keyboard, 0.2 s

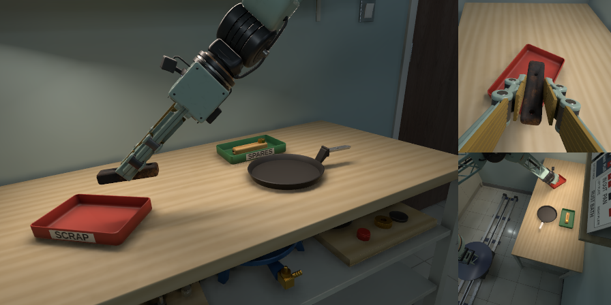R -215 196 509, -74 66 -12, -15 1 99, 31. Camera 1115, -3 34 94, 100 8 0

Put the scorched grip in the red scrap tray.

> a35 f18 s13 x11
